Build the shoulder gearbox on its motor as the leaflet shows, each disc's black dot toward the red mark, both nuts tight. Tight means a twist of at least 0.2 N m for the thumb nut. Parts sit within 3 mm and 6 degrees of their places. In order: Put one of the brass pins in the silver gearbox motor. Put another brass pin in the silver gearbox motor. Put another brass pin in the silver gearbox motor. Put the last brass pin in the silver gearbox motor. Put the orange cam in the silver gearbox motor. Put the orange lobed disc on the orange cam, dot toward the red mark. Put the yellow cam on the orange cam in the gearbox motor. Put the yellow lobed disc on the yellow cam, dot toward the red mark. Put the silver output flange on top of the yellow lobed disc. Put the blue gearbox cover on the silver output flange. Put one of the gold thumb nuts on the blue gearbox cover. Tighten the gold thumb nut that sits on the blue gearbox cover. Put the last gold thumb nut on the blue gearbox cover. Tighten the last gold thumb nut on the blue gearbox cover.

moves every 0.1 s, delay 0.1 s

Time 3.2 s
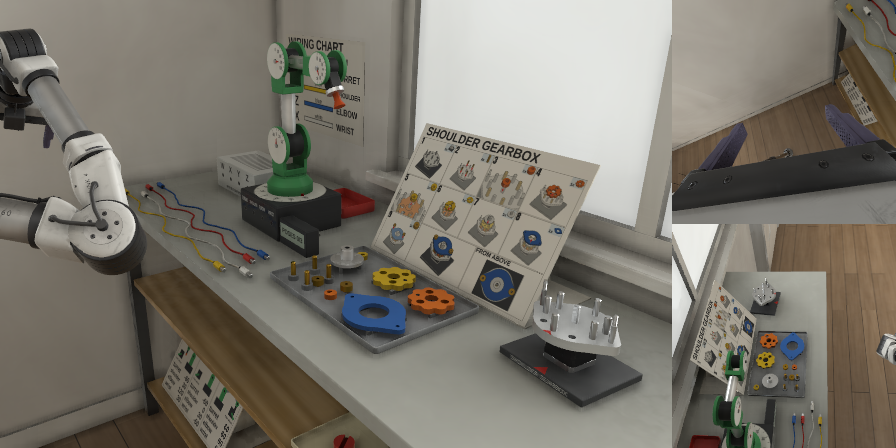C520 R348568535456575550587521545110e420584456

hold
B500499500
B501496500
B502492500
B503488500
B504484500
B505481500
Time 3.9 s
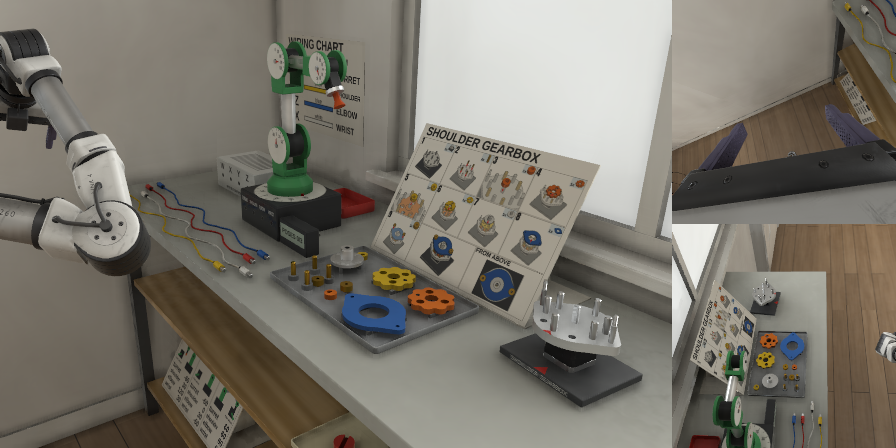C520 R349568534456575550587521545110e422584454

B506477500
B507473500
B508470500
B509467500
B509464499
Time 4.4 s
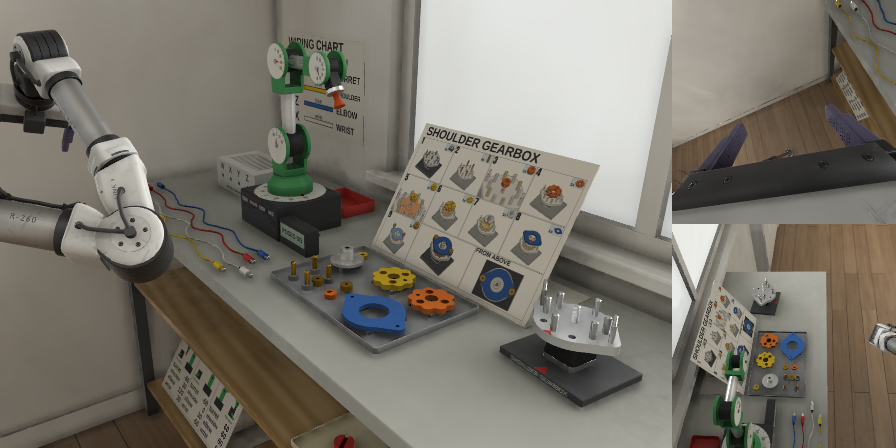C520 R359568528456575550587521545110e433584448

B510461499
B510459500
B511457500
B511456500
B512454500
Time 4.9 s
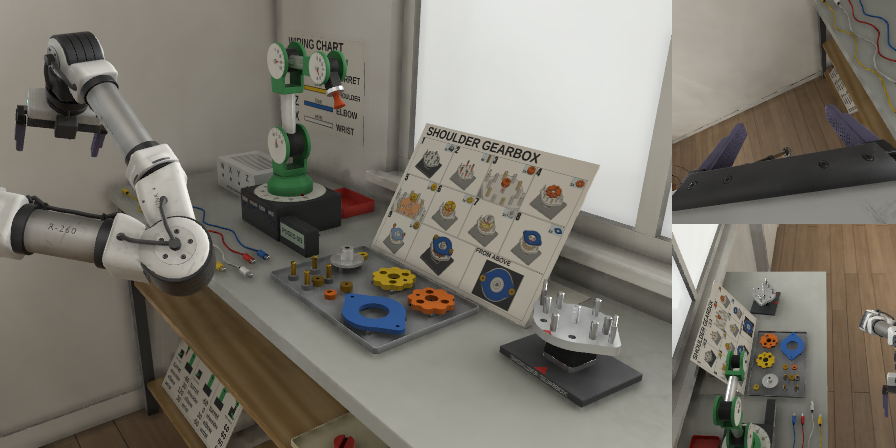C520 R377568518456575550587521545110e451584438

B512453500
B513452500
B513452499
B512451500
B512452500
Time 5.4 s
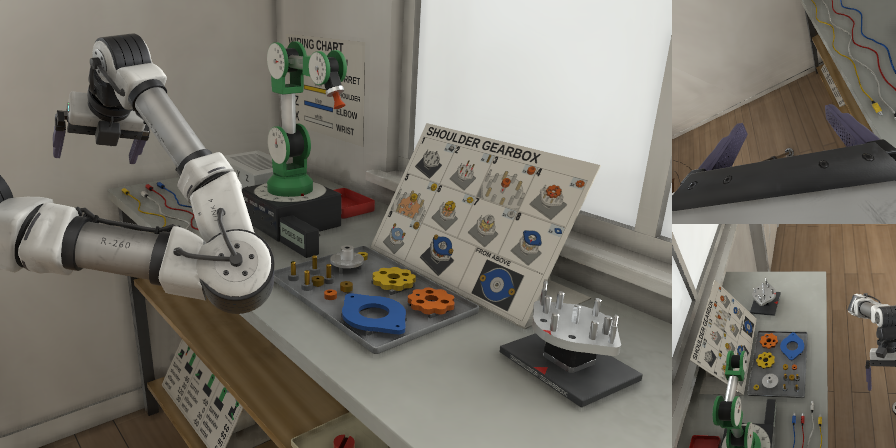C520 R400568505456575550587521545110e472584426

B512452500
B512454499
B512455499
B511457500
B511458500
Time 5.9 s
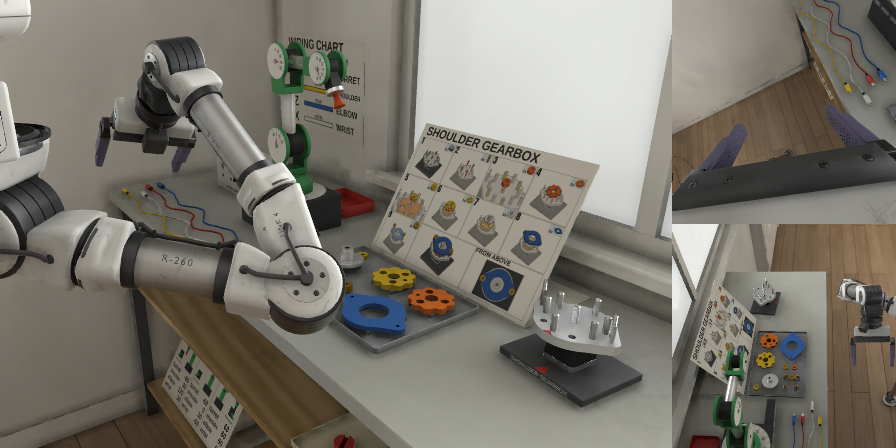C520 R422568492456575550587521545110e493584413

B510461500
B509463500
B508466500
B508469500
B508473500
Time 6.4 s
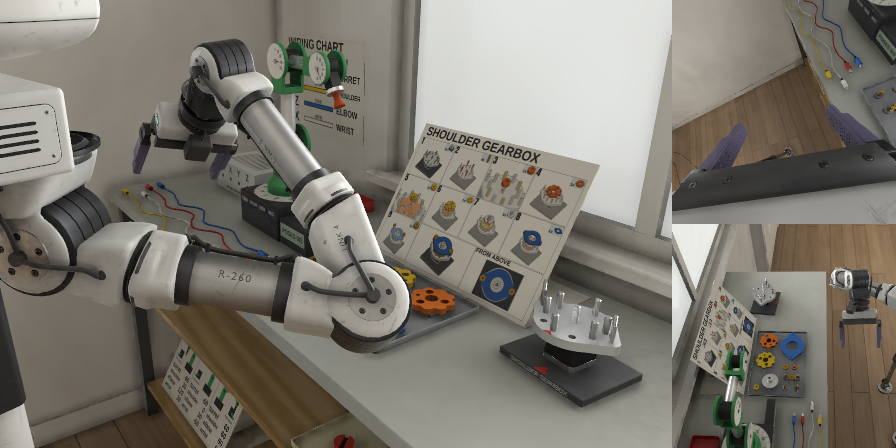C520 R439568482456575550587521545110e510584403

B507476500
B505479500
B504483500
B503487500
B502491500
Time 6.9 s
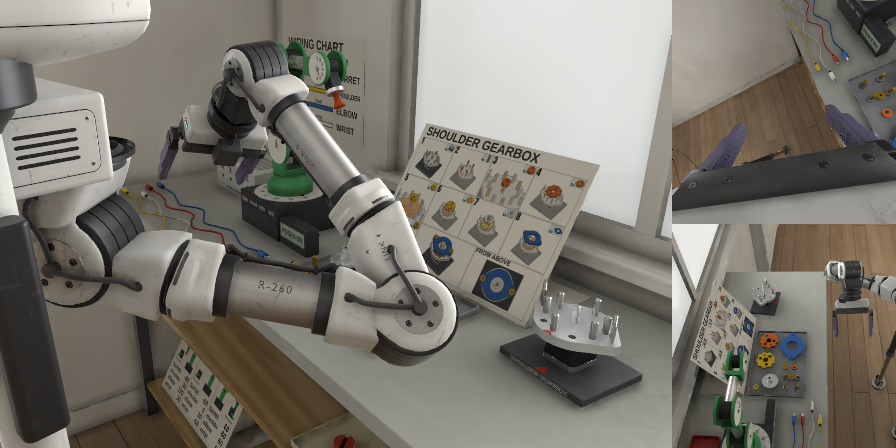C520 R449568477456575550587521545110e521584397

hold
hold
hold
hold
hold
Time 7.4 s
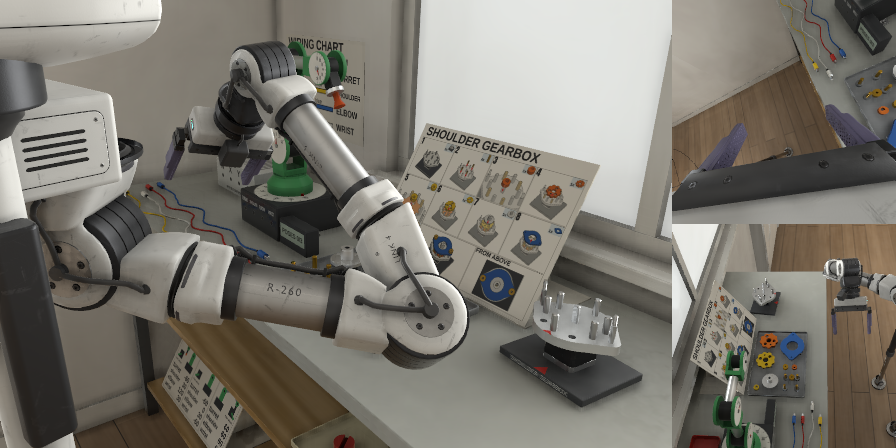C520 R451568475456575550587521545110e523584396

hold
Re502484483
Re502466468
R501499500e501457459
Re497455461
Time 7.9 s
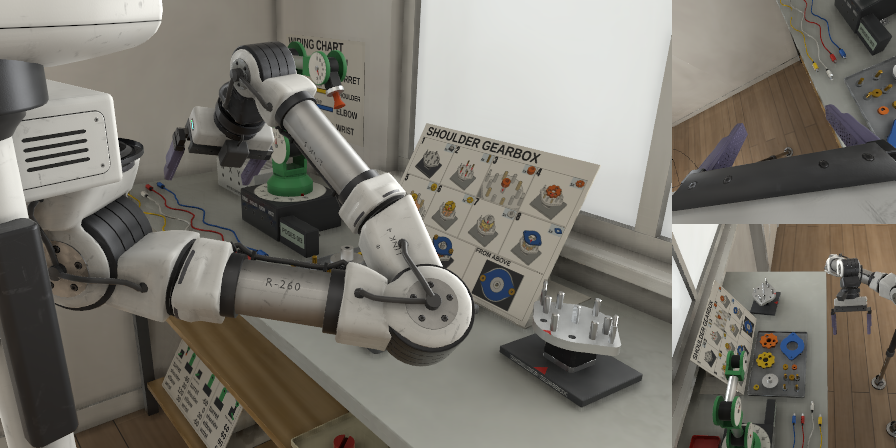C520 R451568475456575550587521545110e524578390

Re494456463
Re490454467
Re487453467
R501500500501501500500e483454470
Re481456473
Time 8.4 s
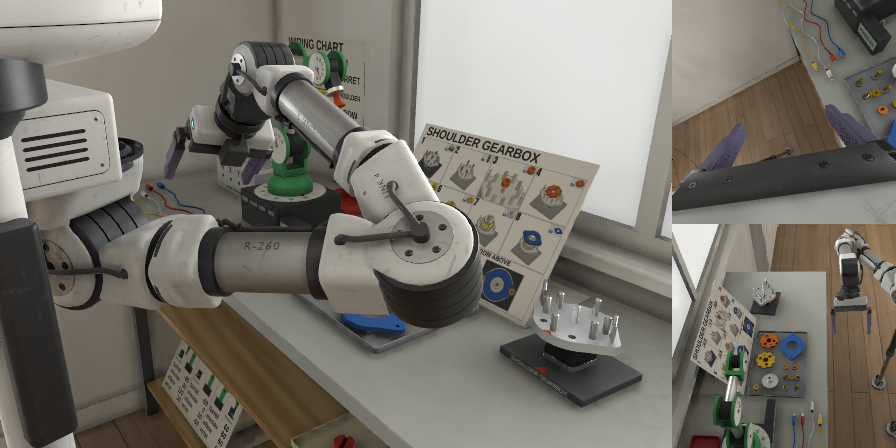C520 R451568475456575549587521545110e520554372

Re479456478
R500499501e477455482
Re478460485
hold
hold
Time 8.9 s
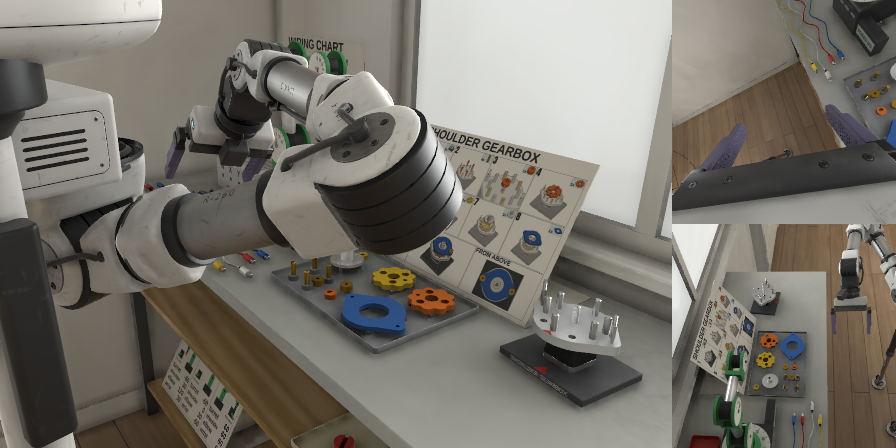C520 R451568475456575550587521545110e509532361

hold
R504505506501503499500e500499502
R509511514501508498460e503499506
R516521525502514496460e505496514
R522528534502520495460e507491522
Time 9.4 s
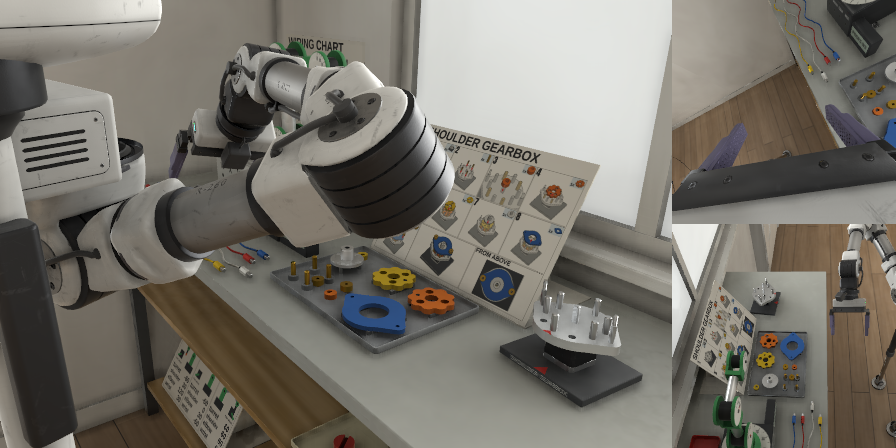C520 R453570477459575553589520541110e508530362

R526534540503524494500e507486531
R528536542503526494460e511490542
R530538543503527493460e520508554
R531538543502528493460e528532564
R530540542502528493467e524537569
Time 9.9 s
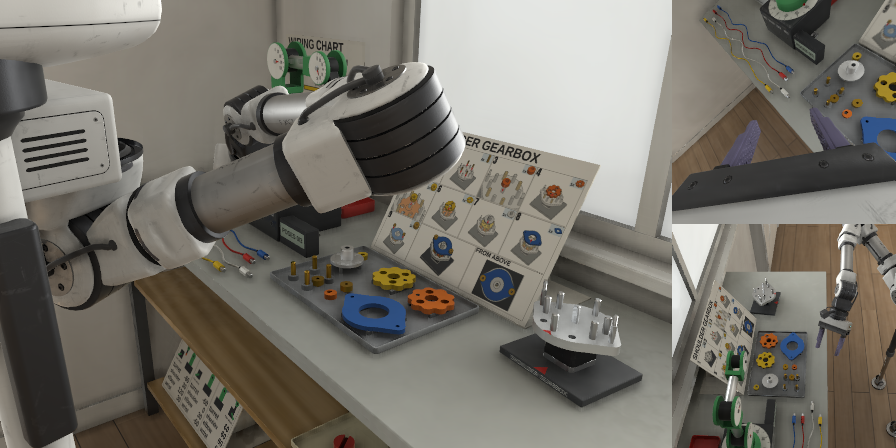C520 R464584494486575565599511509070e515528380

R528543539501526493500e515530568
R522546530501520494500e508525556
R515547520501514495500
R509539510500508497500
R504528503
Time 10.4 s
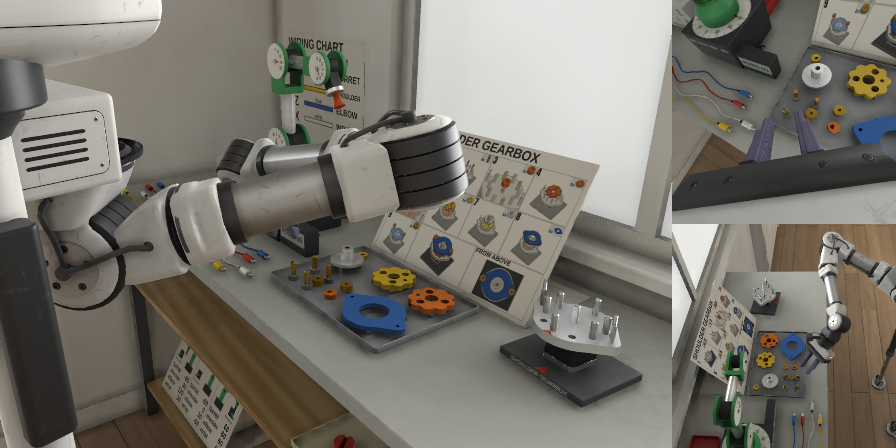C520 R477608514521573565595501468030e523544409

R502515500
hold
hold
hold
R501505508
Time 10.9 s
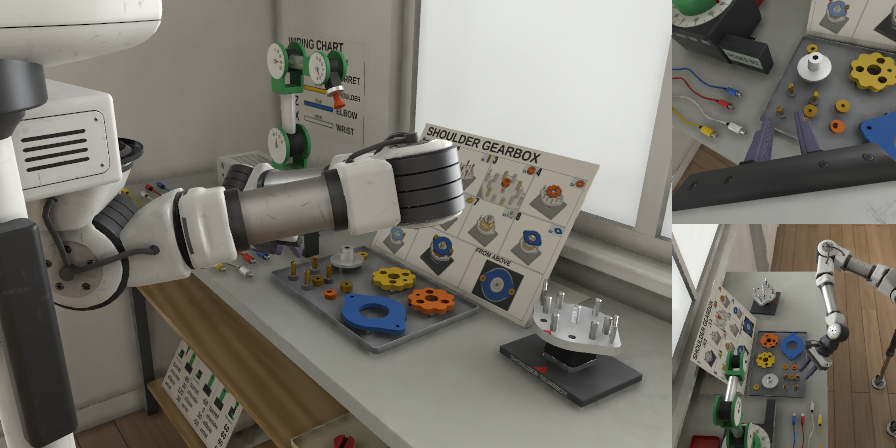C520 R478615514524573564594500465030e523550412

R502510517500501500500
R503517524e499511521
R503520524e497513523
R502522517e498513517
R501520509e499513510
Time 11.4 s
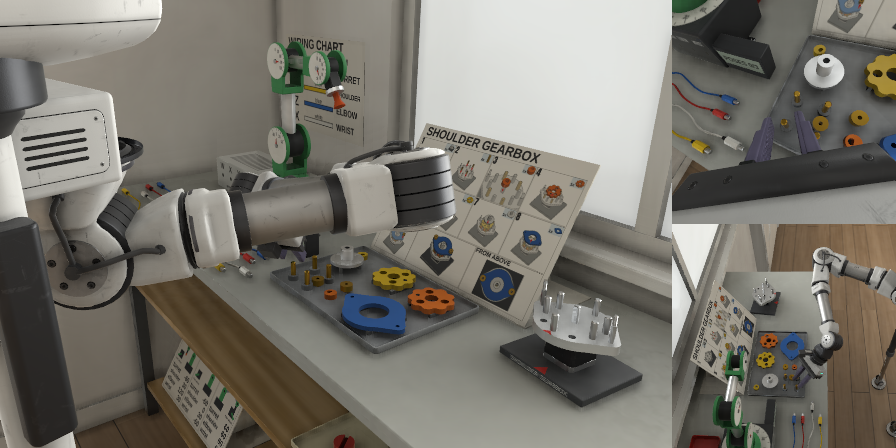C520 R479622524525573564593500464030e523554420

R501513503e500511503
Re500504501
hold
R500499500500500500470
hold
